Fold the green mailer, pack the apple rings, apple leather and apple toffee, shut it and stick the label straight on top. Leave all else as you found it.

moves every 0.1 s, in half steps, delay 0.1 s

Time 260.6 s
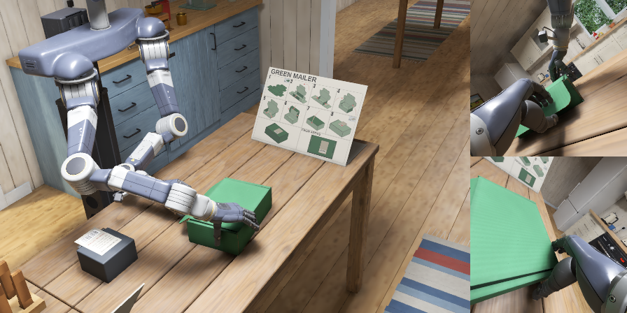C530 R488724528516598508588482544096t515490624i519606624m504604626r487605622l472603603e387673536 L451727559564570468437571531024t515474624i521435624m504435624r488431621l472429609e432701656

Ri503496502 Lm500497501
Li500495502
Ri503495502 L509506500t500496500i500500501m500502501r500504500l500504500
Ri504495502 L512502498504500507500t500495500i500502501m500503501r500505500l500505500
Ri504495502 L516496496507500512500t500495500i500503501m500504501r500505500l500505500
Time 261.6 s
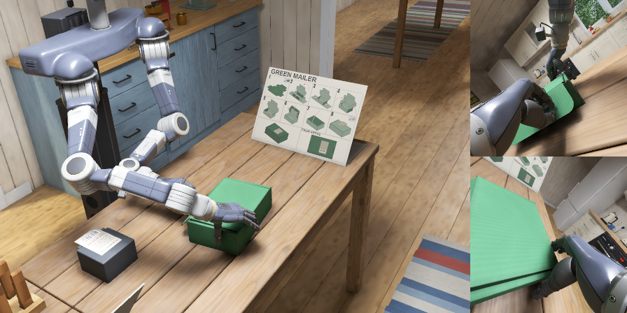C530 R489724528516598508588482544096t515490624i521604625m504604626r487605622l472603603e387673536 L453725558558576470432565534003t515465624i521448623m504447624r488442622l472440609e434700656

Ri503494502 L510496497t501490497i500499500m500499500
L490484508497498495500t502480493i500504499m500502500
L469470519495498487500t503474488i499507497m500504499
L454462525495500487500i499509496
R494502506498496501500 L451460527495500491500t503484493i499510497m500503499
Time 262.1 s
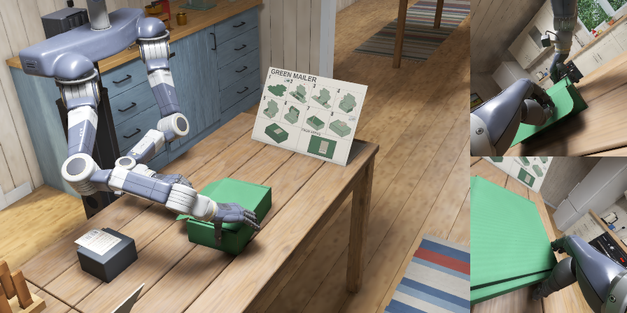C530 R489724528516598509588482544096t515490624i523602626m504604626r487605622l472603603e387673536 L450720560562572470435569533000t515454621i520447624m504449623r488444622l472442609e433701656

Re504492498 L454460528495500491500t501508503i501498501m500496502
Ri500499500 L457462526495500491500
Ri499500500 L475476516496500493500
Ri499502499 L492492507
Ri499504499 L499498503
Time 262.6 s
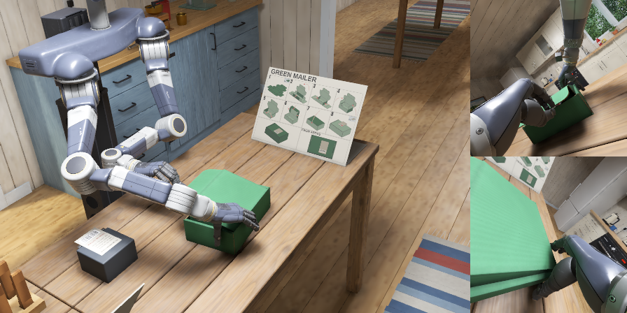C530 R488724528516598508587482545096t515490624i522599626m504604626r487605622l472603603e387672536 L440712565567567467440575530002t515462624i521445625m504445625r488444622l472442609e431702658

Ri499504499
Ri499504499
R493494504500502500500i499503499 L505498504500502500500
R487490505 L510498506500504500500
R484490504500504500500 L513498502500504500500
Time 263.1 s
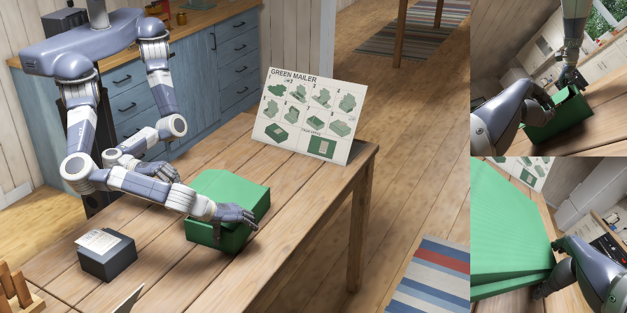C530 R487724528516598508588482545096t515490624i521604625m504604626r487605622l472603603e385672536 L441712565566567466441574531002t515462624i521445625m504445625r488444622l472442609e432703659

R486490503 L516496496
R490492503500502500500i501499500 L522492490498500496500e515492494
L525488488495500491500
R499498503 L527488487494500489500
Ri501498501 L532490487493500488500
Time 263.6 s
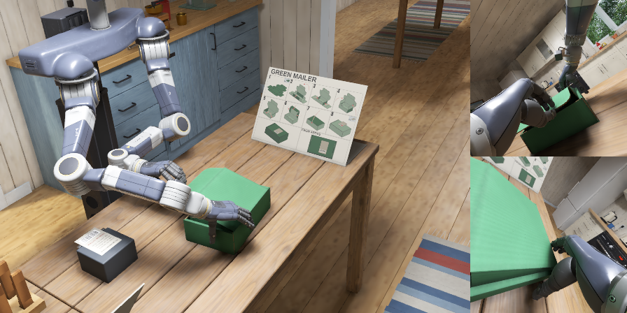C530 R485723528516598508589482543096t515490624i520606624m504604626r487605622l472603603e383672535 L447709562569563463445578530004t515464624i521445625m504445625r488444622l472442609e435702658

L532494487494500489500t500497500
Ri503495502 L534500488496500493500
L534508488t500494499
Ri504493503 L533514489499498498500
Ri504493503 L521510493t500492498
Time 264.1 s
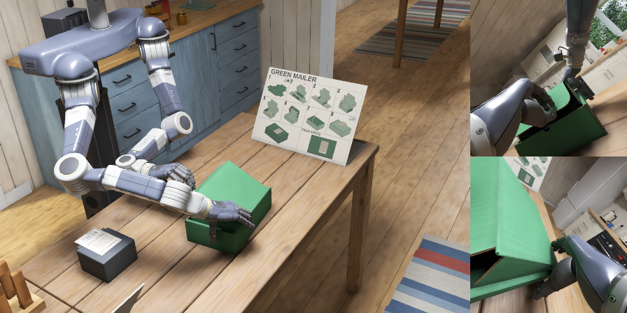C530 R485722528516598508589482542096t515490624i519607624m504604626r487605622l472603603e383672535 L454710558572558462449582528004t515464625i521445625m504446625r488444622l472442609e437700657

Ri504492503 Lt500494498i500499501m499498501
Lt500495499
Ri503493502
Ri503493502 Lt500501500i500497501m500498501
Lt500503500i500496501
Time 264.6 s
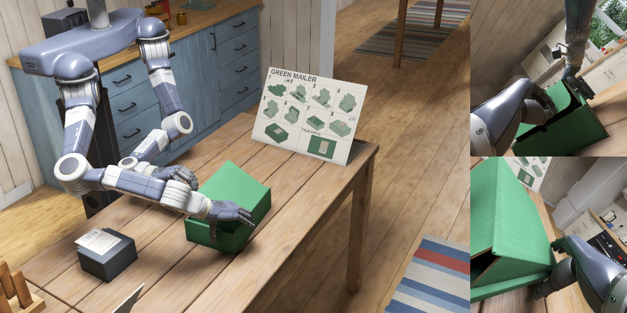C530 R485722528516598508589482542096t515490624i521603625m504604626r487605622l472603603e383672535 L455710558572557462450582527000t515459624i521447625m504445625r488444622l472442609e437700657

Ri503494502 L509500500m500497501
R499500503 L520500496i500495502
L526502493m500497502
R500500504 L526508493i500494502
L520512496501500502500
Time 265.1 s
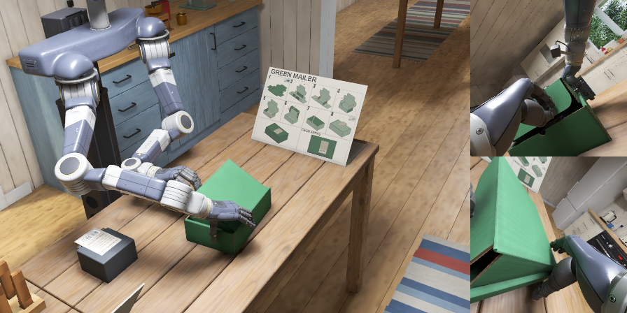C530 R486722528516598508589482542096t515490624i522603625m504604626r487605622l472603603e383672535 L459711556572557461450582527002t515462624i521446625m504444626r488444622l472442609e438699656

R497502504 L512514498502500504500
L505516502503500505500
L502518504504500507500
Ri501496501 L502516504m501500500
Li501499500
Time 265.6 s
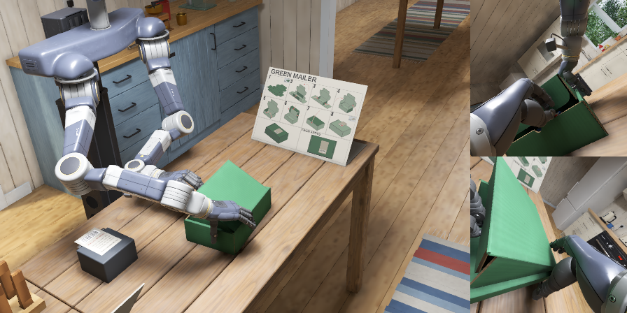C530 R486722528516598508589482542096t515490624i522602625m504604626r487605622l472603603e383672535 L460715555570561462447579529004t515462624i521443626m504444626r488444622l472442609e438700657

Lm500500499
Ri501497501
Li500499500
Ri501497501 Li500499500
Ri501497501 L504506503i500500501
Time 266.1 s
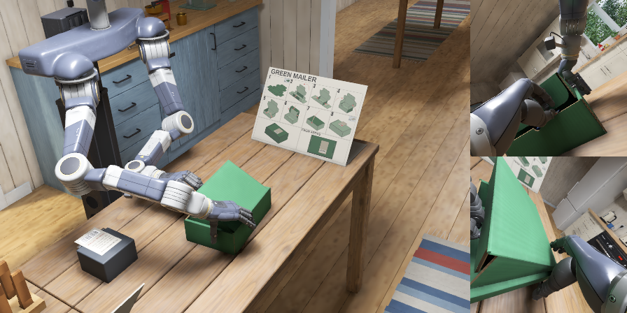C530 R486722528516598508589482543096t515490624i521603625m504604626r487605622l472603603e383672535 L460715555570561462447579529002t515462624i521443625m504445625r488444622l472442609e438700657

R497492504 L504508503
R500464500i501497501
R497440499 Li500500499
R479440503499498498500i501500500e476474486 Lt500502501m500499501
R460452506501498497500i499503499 Lt500503501
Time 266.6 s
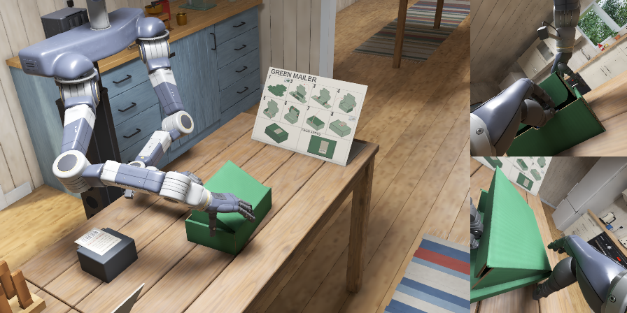C530 R484713528516598508588482543096t515490624i522600626m504604626r487605622l472603603e381668533 L460716555570561462447579529000t515459623i521445625m504444625r488444622l472442609e438700657

R443462509501496497500 Lt500504502
R435468511503496496500 Lm499499501
R435476515e438504504 Lt500505502
R440484520502498499500e442502507 Lt500506502
R447494525e449506510 Li500498501
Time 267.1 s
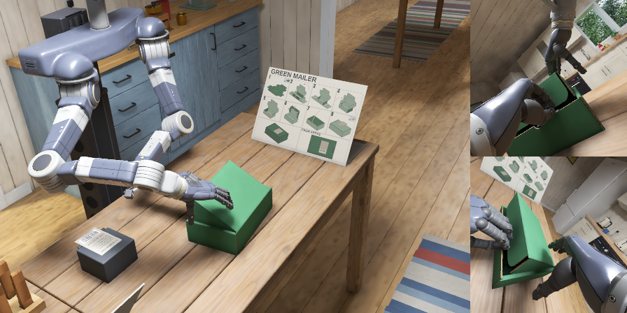C530 R468705531519598509587479545096t515490624i521602625m504604626r487605622l472603603e364668534 L460716555570561462447579529000t515459624i521445625m504445625r488444622l472442609e438700657

R456500524e458510512 Lt500507501m500498501
R475500516e478506505
L501504502t500508501
Lt500508502
R500500500 Lt500508502
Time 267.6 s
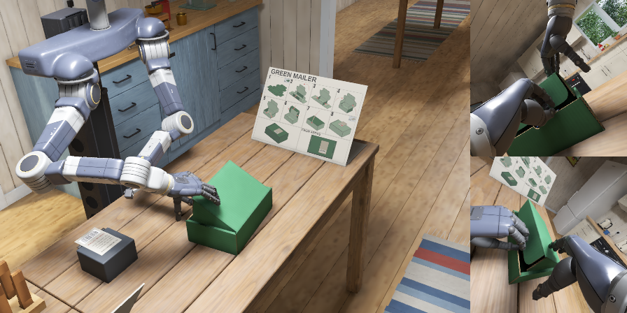C530 R462705534519598510587479545096t515490624i521602625m504604626r487605622l472603603e358669535 L460716555570561462447579529000t515460624i521445625m504445625r488444622l472442609e438700657

R498504501 Lt500508502i499498501m501498501
R497514504500498500500 Lt500509502
R496524505 Li500498501
R494530506
R492528507 Lt500510503
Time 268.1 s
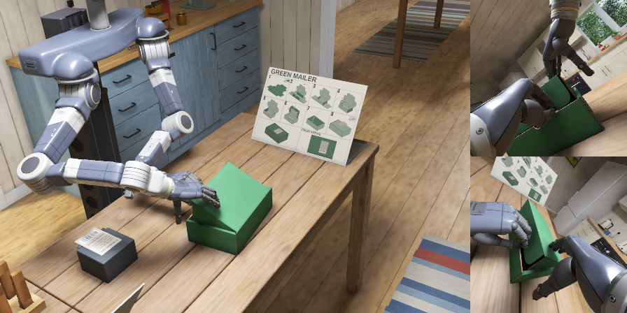C530 R461709535519598510586478546096t515490624i521604625m504604626r487605622l472603603e358672537 L460716555570561462447579529000t515460624i521445626m505446625r488444622l472442609e438700657

hold
R498508505 L501504502501500502500t500511503m499496501
Lm499495501
Ri501497501
Lt501518502i501492500m499489502r500495500l500495500
Ri501497501 L498502505t501519502i501490500m499487502
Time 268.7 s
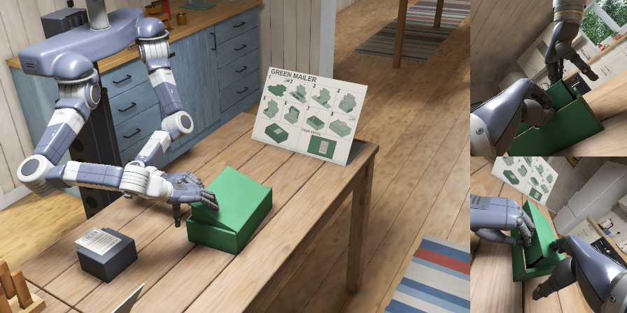C530 R461711535520598510586478546096t515490624i520605624m504604626r487605622l472603603e357673538 L460716555570561462446579529000t515460624i521445626m504447624r488444622l472442609e438700657

R497506504i502497501 L494500506t501521502i501490500m499486502
Ri502496501 L492498507t500509501i500493500m500489502
R492506507 L490492508t500494499m500492502
R485512510 L487488509t500490499i500497501
R482514510498498501500 L480486513t500492499i500503501m500498502
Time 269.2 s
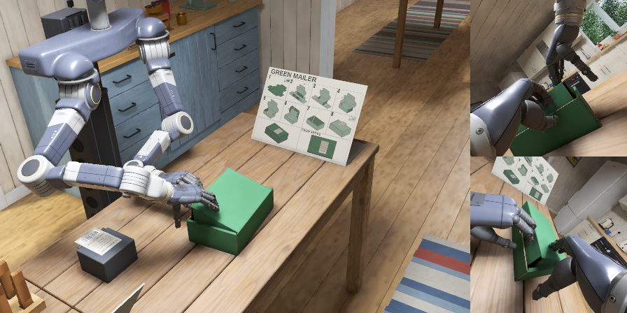C530 R460712536519598510586478546096t515490624i521601626m504604626r487605622l472603603e356674538 L458715557570562463446579530024t515473625i521434625m504433626r488439622l472437609e437701657

R488508507 L472482515i500505500m500504500
R494504506i501503499 L473480526502500504500m500507499
R490512508 L492478559507504512500
R485520510i501504498e488504507 L508476589511510519500m500503499
R486522512i501504498 L515474601512512521500
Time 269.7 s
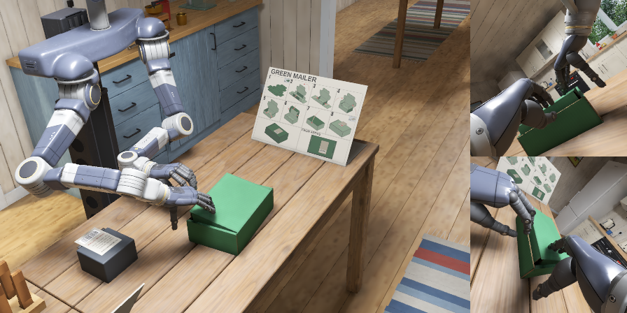C530 R457715536519598510586479546096t515490624i521600626m504604626r487605622l472603603e354676540 L453711564566565464443576532014t516468625i521439625m504438626r488439622l472437609e437704663

R489518509i501505498 L515474601512510521500
R493518504i501505498 L516474599514510522500
R496516502i501506498 L514476584512510518500
Ri501506497m501499500 L508484548506506511500
Ri500505498m501498500 L502494515
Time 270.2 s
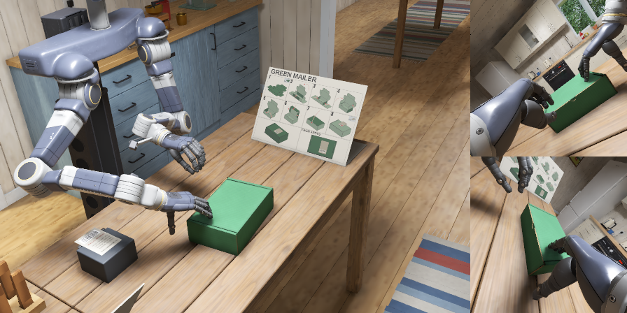C530 R455720538519598510586479546096t515490624i522603625m503605625r487605622l472603603e352678542 L457705591547582466434558548014t516467625i521439625m504439625r488439622l472437609e431714690

Ri499501500
Ri499500500m501497500
hold
Rt500503501i500498501m500496501r500499500l500499501 L499498503t499501500i500499500m500499500r500498500l500498500
R501482502t500512501i500490501m500489501r500491500l500492504 L502476495496500493500t499509500i500491500m500491500r500490500l500490500
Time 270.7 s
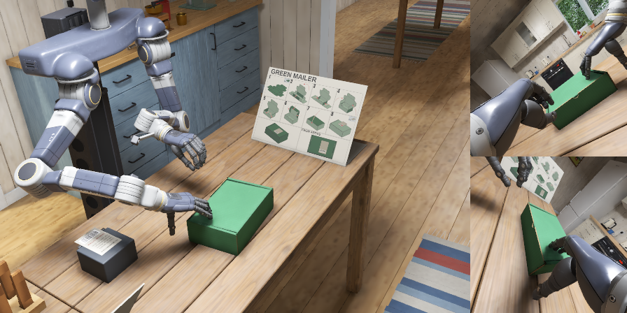C530 R455720538519598510586479546096t515491624i521603625m504605625r487604622l472602603e352678542 L457705591546582467433557548014t515468625i521439625m504439625r488439622l472437609e431714690

R503460501t500513500i500488500m500487500r500489500l500491504 L503444485491502487500e528490473
R504446500500504500500t500510500i500490500m500489500r500489500l500492504 L503448485491502489500
R503444501501510497500t500508499i500492499m500488500r500489500l500492503
R502446499502516495500t500512500i500489500m500488500r500489500l500486502e483484498 L498496501499500498500
R501450497502522492500t500512500i500490500m500488500r500489500l501486501e476488502
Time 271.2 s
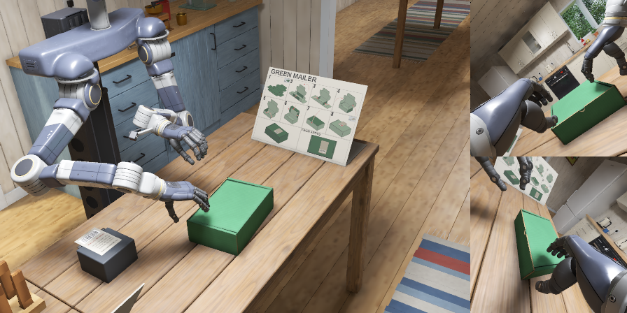C530 R456707537521597509589477540061t515509624i521585626m504584625r487586622l472586610e350673540 L458696588552577463438564545031t514476625i521430625m504430625r488429622l472427609e435712686

R501452497503526489500t500511500i500488500m500488500r500488500l500490499e472492507
R501454497503528489500t500509500i500488500m500488500r500488500l500491499
R503454496503530489500t500509500i500487500m500488500r500487499l500490500
R503454496503530489500t500509500i500494500m500495500r500494499l500495500
R500466500502520492500t500503500i500495500m500496500r500495500l500496500
